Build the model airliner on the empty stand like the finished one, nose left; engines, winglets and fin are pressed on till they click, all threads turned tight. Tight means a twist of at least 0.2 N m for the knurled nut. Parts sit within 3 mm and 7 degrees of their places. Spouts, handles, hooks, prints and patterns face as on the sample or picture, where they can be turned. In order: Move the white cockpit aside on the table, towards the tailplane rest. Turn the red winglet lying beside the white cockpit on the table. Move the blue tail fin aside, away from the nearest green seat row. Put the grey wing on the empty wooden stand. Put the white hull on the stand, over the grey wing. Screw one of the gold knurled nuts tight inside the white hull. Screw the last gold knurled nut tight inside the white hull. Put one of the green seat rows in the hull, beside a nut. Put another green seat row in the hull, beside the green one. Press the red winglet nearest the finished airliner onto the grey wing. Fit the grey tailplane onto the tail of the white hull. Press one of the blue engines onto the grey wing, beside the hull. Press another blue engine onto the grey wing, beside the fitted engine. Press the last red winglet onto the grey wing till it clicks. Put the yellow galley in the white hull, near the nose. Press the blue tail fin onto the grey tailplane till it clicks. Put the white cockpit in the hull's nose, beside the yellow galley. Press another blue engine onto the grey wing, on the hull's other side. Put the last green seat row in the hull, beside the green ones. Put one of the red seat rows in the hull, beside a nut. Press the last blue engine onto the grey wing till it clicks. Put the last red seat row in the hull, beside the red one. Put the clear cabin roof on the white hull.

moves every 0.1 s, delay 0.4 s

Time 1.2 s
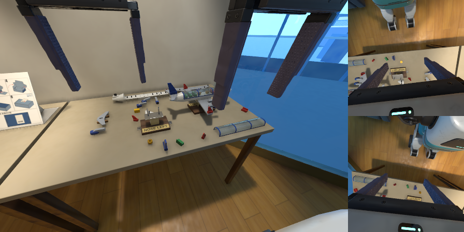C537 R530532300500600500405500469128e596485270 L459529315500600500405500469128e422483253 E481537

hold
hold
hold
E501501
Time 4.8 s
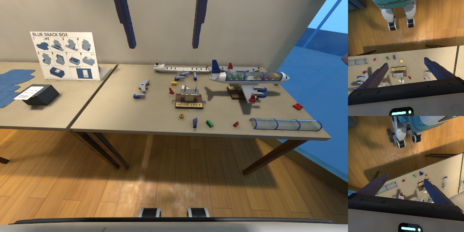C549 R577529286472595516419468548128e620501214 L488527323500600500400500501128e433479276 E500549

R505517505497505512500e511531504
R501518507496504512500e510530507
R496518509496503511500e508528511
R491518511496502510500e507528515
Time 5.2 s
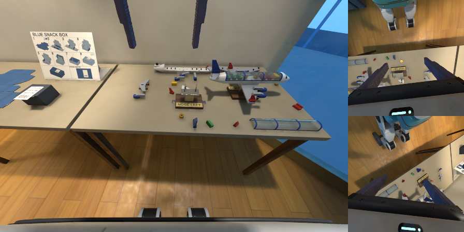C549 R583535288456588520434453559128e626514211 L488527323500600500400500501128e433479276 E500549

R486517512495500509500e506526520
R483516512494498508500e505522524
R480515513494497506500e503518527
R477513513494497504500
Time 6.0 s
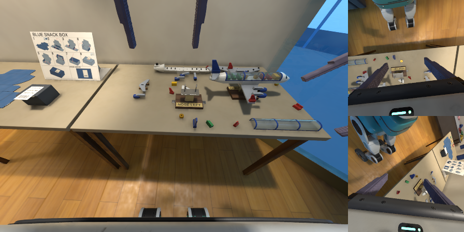C549 R573550298433574508449447568128e631536228 L488527323500600500400500501128e433479276 E500549

R480511514491502494500e493490530 Le500501500
R484510512492502492500e492486526
R487508511494503491500e492483522
R490507511495504490500e491481520
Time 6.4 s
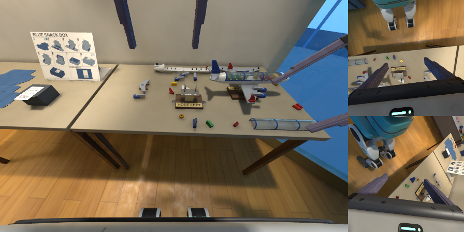C549 R564555304434576498449457574128e629536241 L488527323500600500400500501128e433479276 E500549

R494507510495504489500e491479516
R497506509496505488500e490477514
R501505509497506488500e490476511
R504504509497507488500e490475508
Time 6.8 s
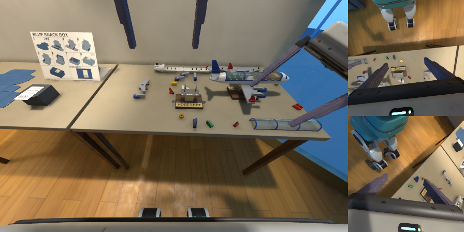C549 R558559309445583492447473580128e626529251 L488527323500600500400500501128e433479276 E500549

R507502508498508488500e490475505
R510500508499508487500e490476503
R513499508500508488500e490477501
R514498508501508489500e491478499
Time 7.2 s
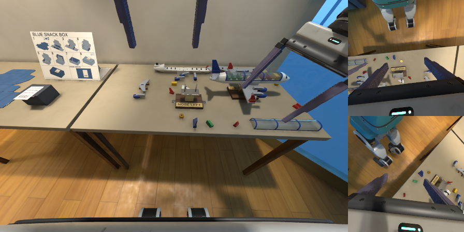C549 R558561313461591491451488586128e621518257 L488527323500600500400500501128e433479276 E500549

R515496507501508489500e491479497
R516495505501508490500e491480496
R516495505501508491500e492482495
R515494504501508492500e493484496
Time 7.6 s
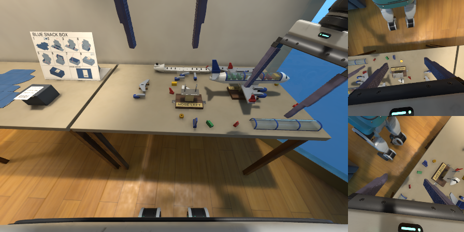C549 R563561317477597494461497592128e617508257 L488527323500600500400500501128e433479276 E500549

R514494503502507493500e494487495
R513495502502506494500e495489495
R511496502501505495500e495490497
R509496502501504496500e496492498
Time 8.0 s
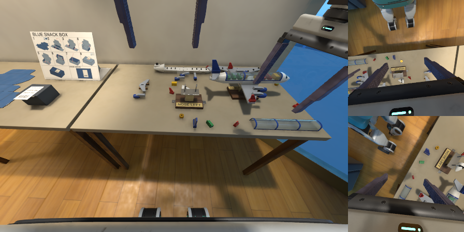C549 R570558319490599497473500596128e613500255 L488527323500600500400500501128e433479276 E500549

R506497501501503497500e497495498
R504498500
R502499500500500499500
hold
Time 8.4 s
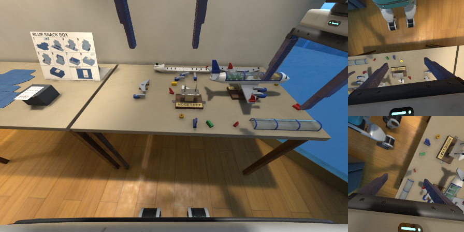C549 R575556320498600500480500598128e611496253 L488527323500600500400500501128e433479276 E500549

hold
R499500500 B501500498
B507500489
B517500473
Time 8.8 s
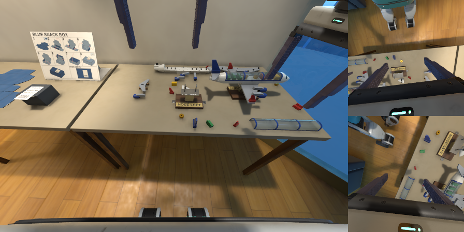C549 R576556320500600500482500598128e611495253 L488527323500600500400500501128e433479276 E500549

R501501501 B526499457
R502501501 B534498445
L502500500 B539498438
B541498434
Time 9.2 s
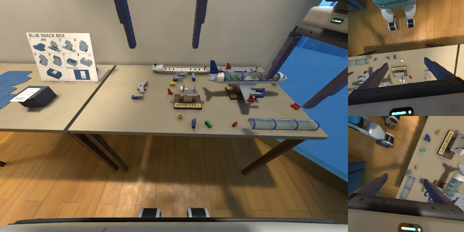C549 R576555320500600500482500598128e611495254 L488527323500600500400500501128e433480277 E500549

B540497435
R501500499 B537498440
R501500499 B530498450
L499500500 B522499464
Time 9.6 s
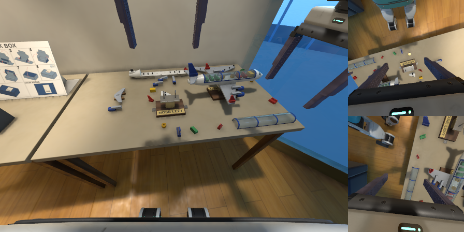C549 R577555319500600500482500598128e611495253 L489527323500600500400500501128e433479276 E500549

R499499499 B512500480
R498499500 B505500498
R498499500 L498499498 B508500516
B517500533
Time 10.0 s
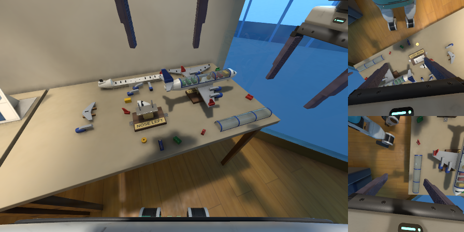C549 R577556319500600500482500598128e611495253 L488527323500600500400500501128e433479276 E500549

R499502503 L498502503 B528501547
B535502558
R498500501 B538502563
B538502562
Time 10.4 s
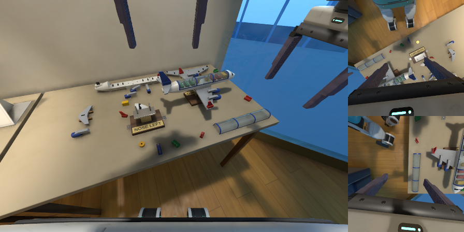C549 R576555320500600500482500598128e611495254 L488527323500600500400500501128e433479277 E500549

L500499499 B534502557
B527502547
B518501532
R501499498 L501499498 B508500514
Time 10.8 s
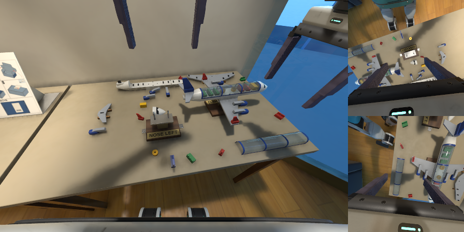C549 R576556320500600500482500598128e611495253 L488527323500600500400500501128e433479276 E500549

R503500498
hold
hold
hold
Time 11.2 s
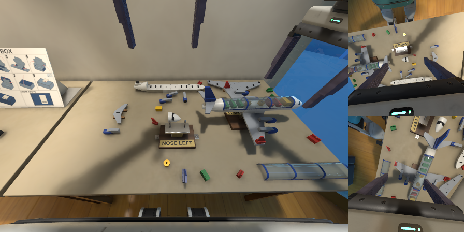C549 R576556320500600499482501598128e611495253 L488527323500600500400500501128e433479276 E500549

hold
L501500500
hold
hold
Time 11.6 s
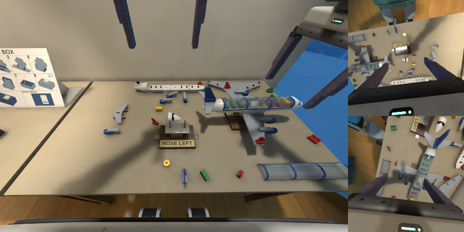C549 R576556320500600500482500598128e611495253 L488527323500600500400500501128e433479276 E500549

R501505505500501500460e502506505
R503512512500502500460e503512512
R506522522500503500460e502519520
R508530530500505500500e500524525
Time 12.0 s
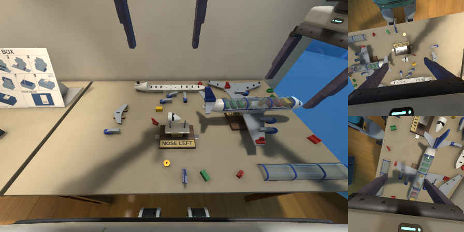C549 R576556320500600500482500598128e611495253 L488527323500600500400500501128e433479276 E500549

R509535534500506500466e497523526
R509535535501506500500e495521525
R508530531501505500500e493517521
R507525525501504500500
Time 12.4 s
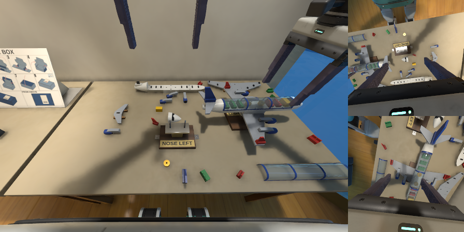C549 R579564329500600499487501599088e612503262 L488527323500600500400500501128e433479276 E500549

R504517518
R502510511501501499500
R501505505501501499500
hold
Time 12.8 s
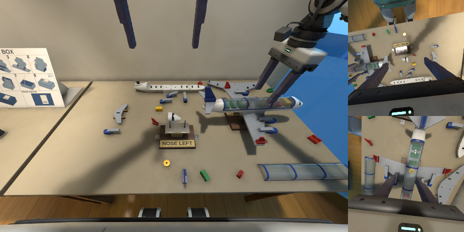C549 R583578342500600499494501600073e608510272 L488527323500600500400500501128e433479276 E500549

hold
hold
R500506500
R500513500
